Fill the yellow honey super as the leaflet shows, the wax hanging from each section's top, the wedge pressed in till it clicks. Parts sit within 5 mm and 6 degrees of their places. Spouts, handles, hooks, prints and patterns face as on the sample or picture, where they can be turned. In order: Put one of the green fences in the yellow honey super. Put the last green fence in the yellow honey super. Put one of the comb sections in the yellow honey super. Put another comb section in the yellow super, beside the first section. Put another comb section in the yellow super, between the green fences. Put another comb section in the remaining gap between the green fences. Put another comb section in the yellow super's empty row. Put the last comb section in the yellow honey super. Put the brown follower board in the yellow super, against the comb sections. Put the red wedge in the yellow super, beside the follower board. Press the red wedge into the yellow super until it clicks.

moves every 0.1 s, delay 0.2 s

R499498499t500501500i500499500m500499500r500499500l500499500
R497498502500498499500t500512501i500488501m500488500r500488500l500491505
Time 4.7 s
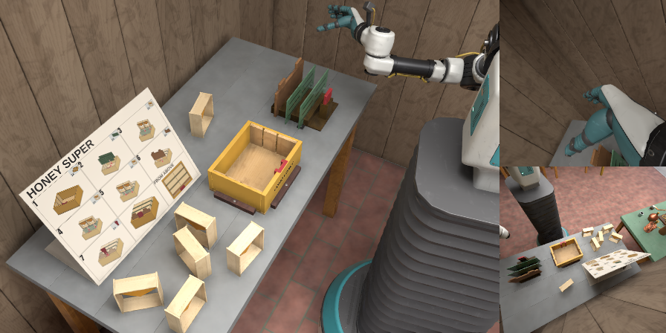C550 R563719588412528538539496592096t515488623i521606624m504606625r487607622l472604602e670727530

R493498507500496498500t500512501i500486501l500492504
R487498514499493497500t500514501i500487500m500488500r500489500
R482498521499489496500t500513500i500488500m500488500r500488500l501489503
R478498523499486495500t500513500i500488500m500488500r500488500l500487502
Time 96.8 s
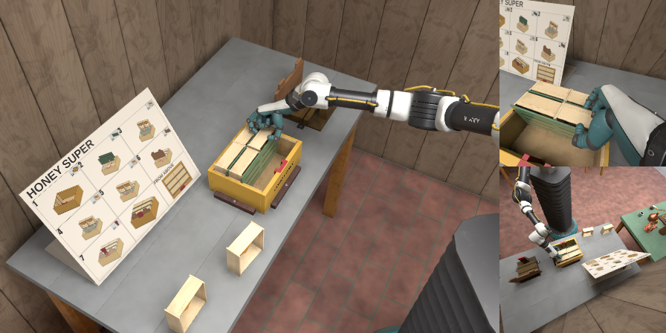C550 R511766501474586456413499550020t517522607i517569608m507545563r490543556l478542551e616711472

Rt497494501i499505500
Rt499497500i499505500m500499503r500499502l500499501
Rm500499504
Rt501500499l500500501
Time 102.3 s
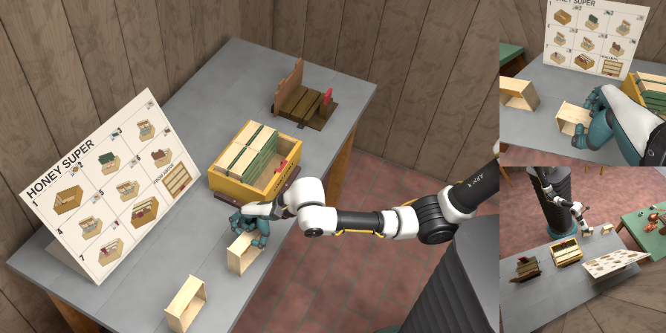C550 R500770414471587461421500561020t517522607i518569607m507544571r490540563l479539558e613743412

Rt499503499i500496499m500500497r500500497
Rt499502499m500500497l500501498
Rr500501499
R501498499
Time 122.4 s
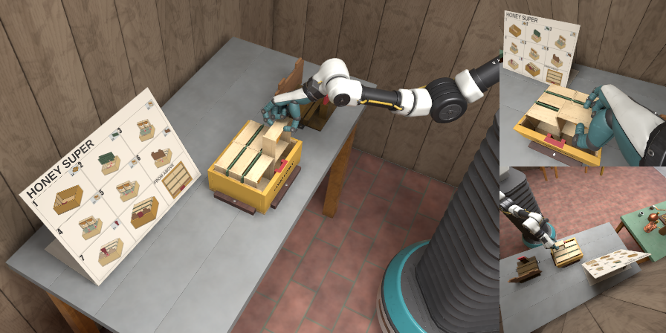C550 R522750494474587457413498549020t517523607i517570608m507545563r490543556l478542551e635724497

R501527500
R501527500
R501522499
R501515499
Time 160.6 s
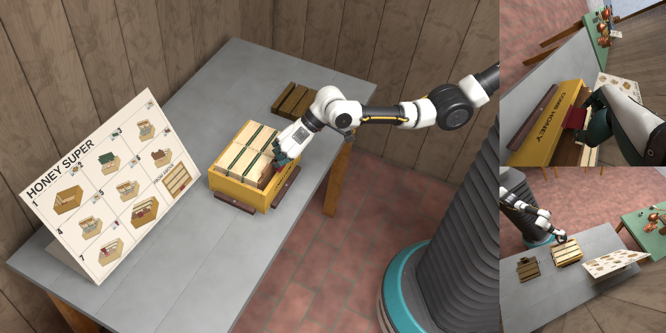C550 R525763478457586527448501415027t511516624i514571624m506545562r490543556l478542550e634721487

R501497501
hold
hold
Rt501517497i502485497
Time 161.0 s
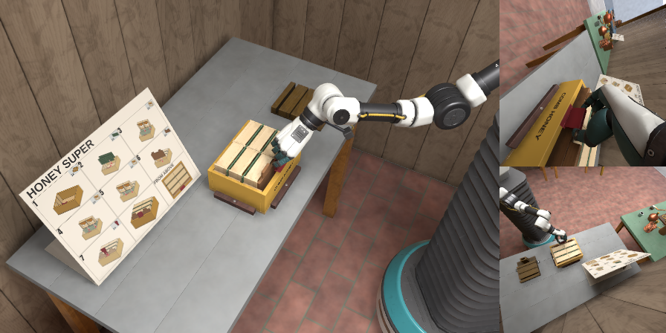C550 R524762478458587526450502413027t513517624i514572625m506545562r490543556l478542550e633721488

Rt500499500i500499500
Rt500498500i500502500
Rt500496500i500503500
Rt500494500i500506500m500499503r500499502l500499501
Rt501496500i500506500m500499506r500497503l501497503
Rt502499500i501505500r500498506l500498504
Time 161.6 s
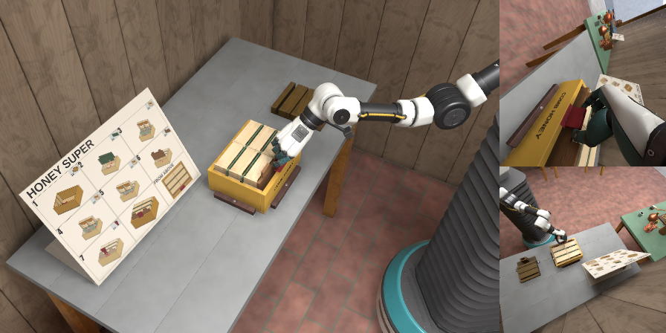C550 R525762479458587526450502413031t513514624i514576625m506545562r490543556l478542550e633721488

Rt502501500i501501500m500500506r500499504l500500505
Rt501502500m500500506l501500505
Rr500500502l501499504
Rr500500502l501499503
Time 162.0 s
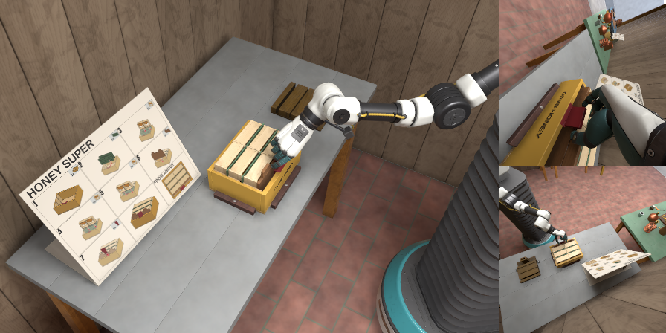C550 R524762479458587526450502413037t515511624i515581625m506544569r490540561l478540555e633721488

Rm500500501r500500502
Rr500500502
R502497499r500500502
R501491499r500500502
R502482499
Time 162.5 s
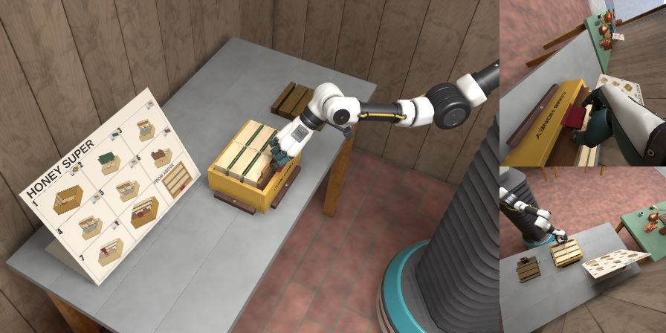C550 R524762479458587526450502413035t515513624i515581625m506544574r490540565l479539559e633721488

R504471499
R508464498
R520462497
R531464496
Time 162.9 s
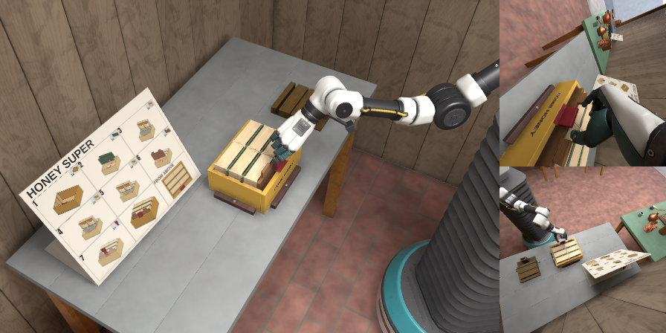C550 R525755479458587526450502413035t515513624i515581625m506544574r490540566l479539560e633721487

R535469495
R532474495
R525481496
R517487498
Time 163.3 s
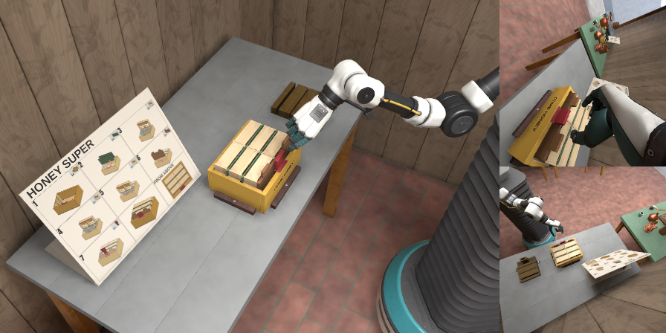C550 R536741477458587526450502413035t515513624i515581625m506544574r490540566l479539560e639725485

R508492498
hold
R501498499
hold
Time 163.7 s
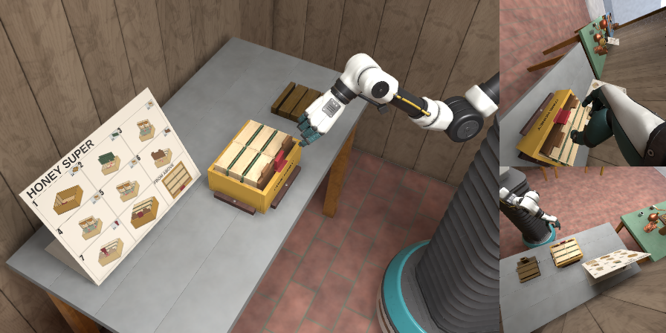C550 R542737477458587526450502413035t515513624i515581625m506544574r490540566l479539560e642727483

hold
hold
hold
hold
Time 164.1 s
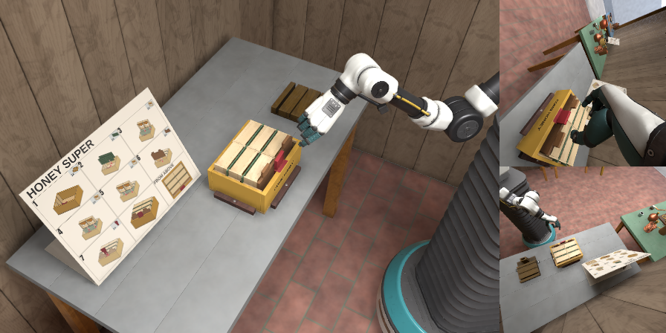C550 R542737477458587526450502413035t515513624i515581625m506544574r490540566l479539560e642727482

hold
hold
hold
hold
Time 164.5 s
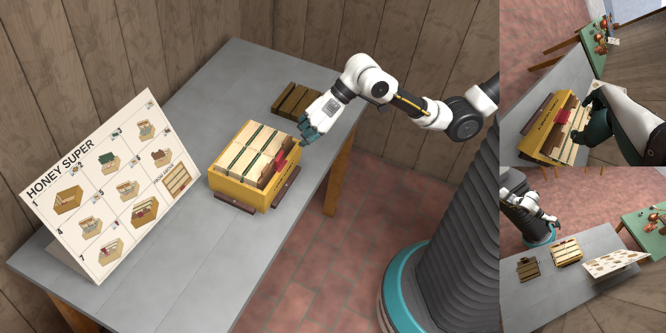C550 R542737477458587526450502413035t515513624i515581625m506544574r490540566l479539560e642727482

done
